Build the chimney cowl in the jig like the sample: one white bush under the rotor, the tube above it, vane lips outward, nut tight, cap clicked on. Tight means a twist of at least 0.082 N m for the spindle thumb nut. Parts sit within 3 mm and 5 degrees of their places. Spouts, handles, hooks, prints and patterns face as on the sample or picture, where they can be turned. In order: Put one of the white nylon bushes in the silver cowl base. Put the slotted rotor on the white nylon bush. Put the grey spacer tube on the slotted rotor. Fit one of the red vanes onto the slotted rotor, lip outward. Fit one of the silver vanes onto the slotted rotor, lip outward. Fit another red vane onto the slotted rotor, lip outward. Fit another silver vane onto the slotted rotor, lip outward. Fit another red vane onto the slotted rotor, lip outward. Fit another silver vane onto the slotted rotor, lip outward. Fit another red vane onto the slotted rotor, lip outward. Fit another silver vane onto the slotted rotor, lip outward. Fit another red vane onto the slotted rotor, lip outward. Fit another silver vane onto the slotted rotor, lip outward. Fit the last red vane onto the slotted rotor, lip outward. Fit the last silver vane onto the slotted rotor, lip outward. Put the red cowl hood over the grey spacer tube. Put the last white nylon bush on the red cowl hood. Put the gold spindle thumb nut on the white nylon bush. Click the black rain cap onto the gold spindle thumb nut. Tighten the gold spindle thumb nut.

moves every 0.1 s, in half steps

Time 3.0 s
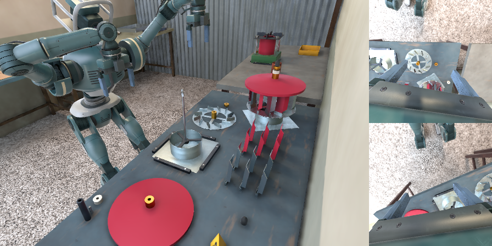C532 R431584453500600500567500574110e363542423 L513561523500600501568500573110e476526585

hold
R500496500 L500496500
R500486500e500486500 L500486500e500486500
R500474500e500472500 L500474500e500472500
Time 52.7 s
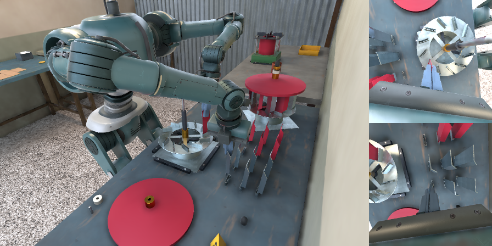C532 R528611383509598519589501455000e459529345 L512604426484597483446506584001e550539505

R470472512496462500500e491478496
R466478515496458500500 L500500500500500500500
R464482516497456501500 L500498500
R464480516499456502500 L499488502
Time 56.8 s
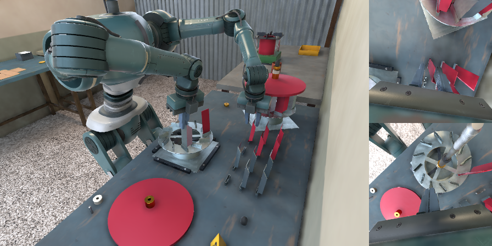C532 R493602407487598515582502557000e456521344 L559621435509598519585502448028e548535493

hold
L500500500
L500500500500500500472
hold
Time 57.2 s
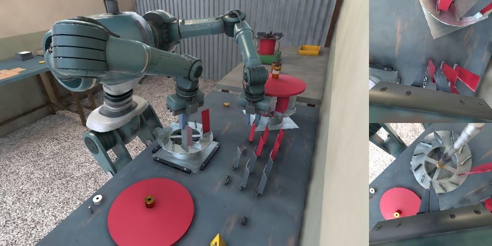C532 R493602407487598515582502557000e456522344 L559621435509598519585502448019e548535492

hold
hold
hold
hold
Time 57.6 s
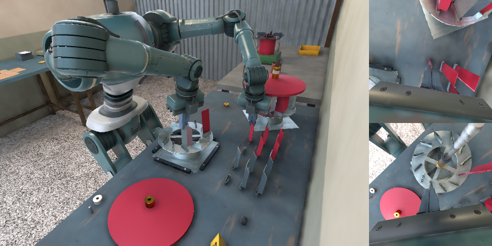C532 R493602407487598515582502557000e456522344 L559621435509598519585502448000e548535492

hold
hold
R496506500500506500500 L500488500
R490510503500516500500 L499472502500502500500
R479508505499532502500 L492454503499514502500
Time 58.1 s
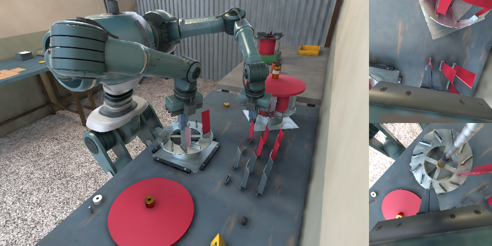C532 R492603408489598516587502549000e455522344 L559617435509598519584502446000e548534493

R469504507500546504500 L483446504499532508500
R465504512500554504500 L472454511497560514500
R468504515500554504500e484484496 L462472515496582516500
R475502514500542504500 L455482517495592517500
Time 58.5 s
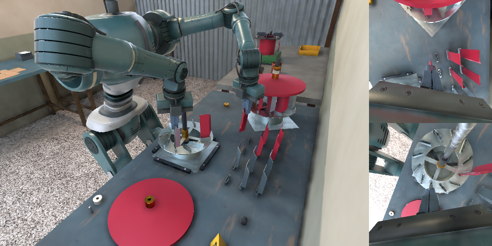C532 R485603410493598519599505513000e451519342 L552608437507599512548507413000e549529501

R486502509501524503513 L455484517494592515500e499492540
R493504506502512501500 L455486517493596512500e498492542
R497504503 L455486517491596512500e498496544
L455486517492594510500
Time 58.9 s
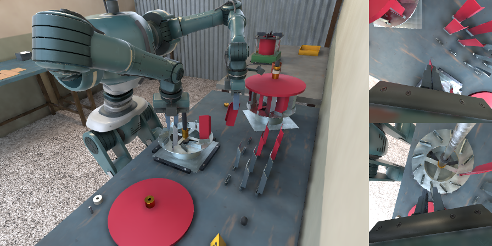C532 R484604411494598520600505505013e451518342 L542605441503600502477503403000e548528510

R500496500 L455486517491596507500
R502484501 L455486517490594505500
R503470497 L454484519489594502500
R505454487 L454484519487596499500e492498538
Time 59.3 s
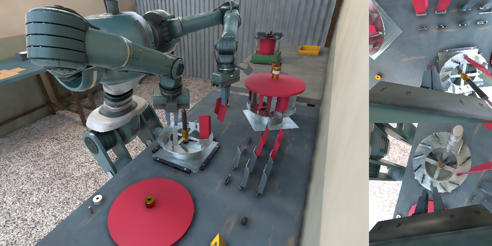C532 R484599410493598520600506505013e449517341 L532602445499600493418495442000e547529520

R506444474 L455486517488594497500e491494533
R516460453498504499500 L454486514487594495500
R534484440498510499515 L453484512485594494500
R571506455498522499500 L450488502486590492500
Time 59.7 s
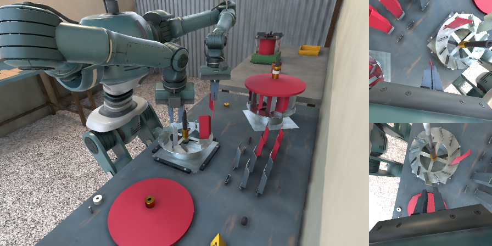C532 R490592400495598520600505499020e441515338 L521598448495599484401497510000e545529527

R605522479499532497500e554508521 L448492486486580492500
R625528493499538497500 L451498461490554494500
R631530500500540496500 L458502443495526496500e515492422
R629532501500540496500 L471504448498508499500e510490431
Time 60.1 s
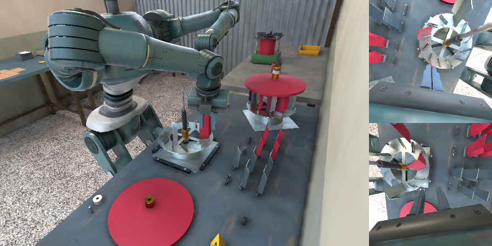C532 R517598398503598520596503472028e455519344 L511598439494598480410503544000e547528518

R628534503500540496500 L483504466
R608544504500534496500 L494502487
R585554503500526494500 L497500497
R549550502501514496500
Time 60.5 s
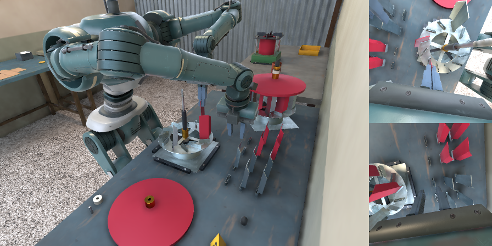C532 R538607399509598520587502451028e469527354 L510598436493598480410503544000e548528512

R518538503501506498500
R503520503
hold
R500500500
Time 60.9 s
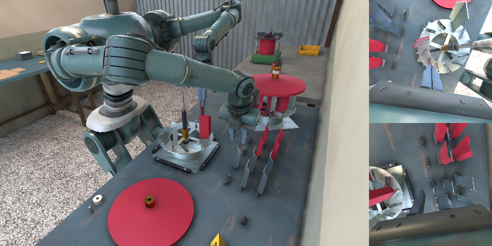C532 R539611399510598520586501450028e471530355 L510598436493598480410503544000e548528512

hold
hold
R500510500 L503504499500504500500
R500520500 L503510497500506500500
R499532502 L503514497
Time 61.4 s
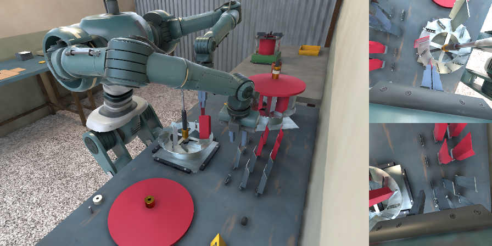C532 R539614399510598520586501450028e472531355 L510600436492598480411503546000e548528512

R499534502e510510508 L501514498500502500500
R499532502e506508507 L500514500
R500522500e502512501 L500512500
R500512500 L500506500
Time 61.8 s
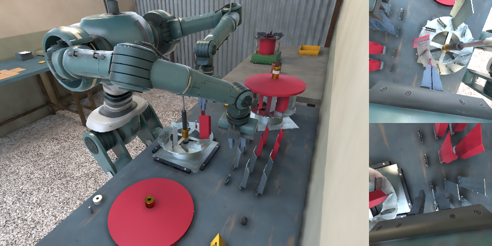C532 R539620399510598520586501450028e473534356 L510602436492598480412503547000e549530511

hold
hold
R500500500500500500472
L500500500
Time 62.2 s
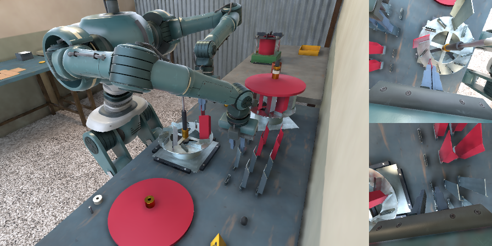C532 R539620399510598520586501450018e473535356 L510602436492598480412503547000e549530511

hold
hold
hold
hold
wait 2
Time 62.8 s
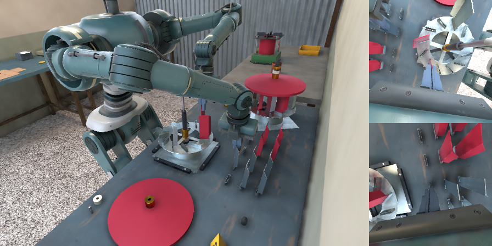C532 R539620399510598520586501450000e473535356 L510602436492598480412503547000e549530511

R500498500 L501506496500506500500
R500494500 L504510491500514500500
R500486500 L505508481498530499500
R500480500 L506504472499544497500
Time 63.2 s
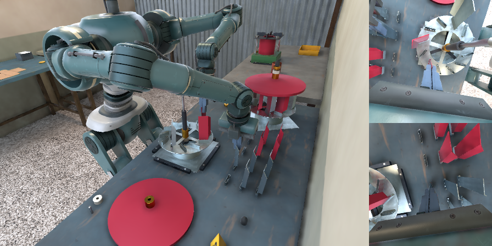C532 R539619399510598520586501450000e473534356 L511604434490598480418503557000e549531510

R500474500 L506500468497552497500
R498468499500498500500 L504500467497552497500
R492466499498492499500 L503500475497538497500
R484468498497484501500 L501498486498524499513
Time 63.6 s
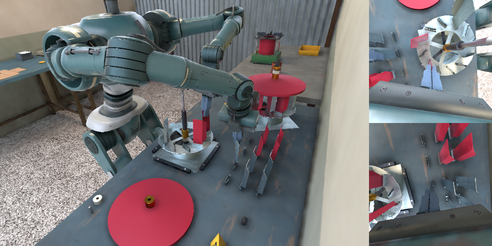C532 R538612399510598519588501452000e471530355 L512604427486598483442506582000e549533504

R472470495497474501500 L500498494
R462474494497466501500
R454478493497460501500
R451480494497456501500 L499498502
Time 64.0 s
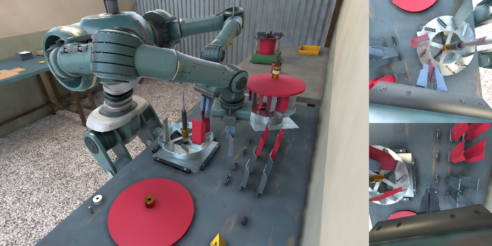C532 R530606398505598519597500475000e467527351 L512604426485597483446506584013e549533503

R450482496497454501500 L499488502
R450482496497454501500e476484484 L499474502
R449480493499456502500 L504456506500502500500e496472511
R449480493501456503500 L513444511500500500500
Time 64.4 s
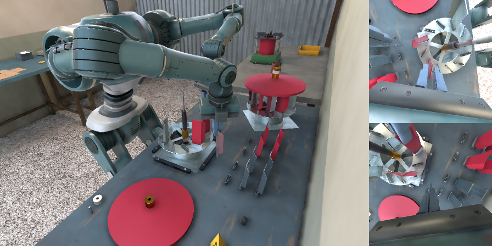C532 R519602396498598518600500509000e461524347 L512598427485597483447506585013e549530504

R449480493501454503500 L537456521502490501500
R448482495501456503500 L559478525506474502515
R451484500503458503500 L563494514513448505500
R450486506503462503500 L554504500519424505500
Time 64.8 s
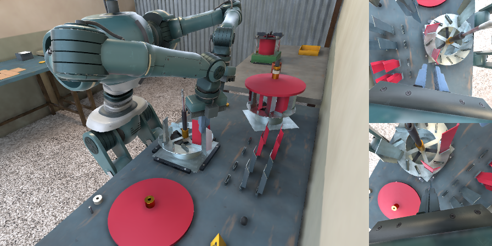C532 R508598396491598517591501542000e455523343 L523592431487598485430501571023e548527511

R456490513501472503500 L545510490519412505500e498484473
R462494520502480501500 L541510484518408503500
R468498528502488501500 L537510482518408503500
R473502530e504490506 L535512482517408500500
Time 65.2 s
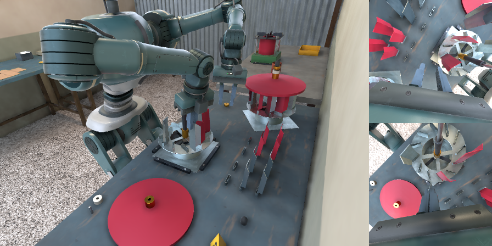C532 R499597400487598516583501556000e453522342 L532594428491599492401492510028e548524505

R478504530 L535512482516406498500
R480504529 L535510482514406497500
R484502524500498500500 L535512482512406496500e493486458
R488502519 L533512481513406494500
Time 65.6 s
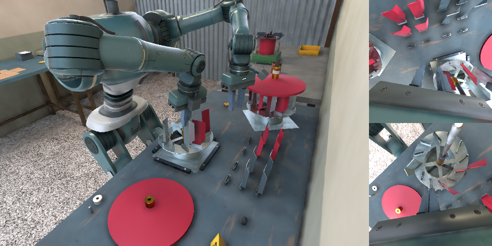C532 R495598406487598516582502557000e454521343 L540597424496600499418496442028e547522497

R490500513502500501500 L533510481512406492500
R494500509 L535510482511406489500
L535512482509406488500
L533512481507408488500
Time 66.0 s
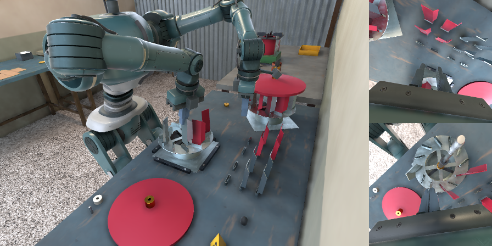C532 R493598408487598516582502557000e455521343 L547600419501600507476507403028e545521487

L533512481506406485500
L534512479505406483500
L535516482505406483500
L533522481503408482500e483508450
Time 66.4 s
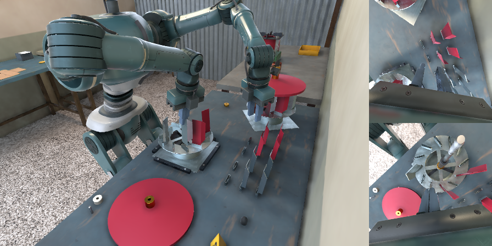C532 R493598408487598516582502557000e455521343 L555603415506599514546510412028e542522478

L530530484501416481500
L527538487500428483500
L516536491500454489500
R500500500 L506530496500482494500
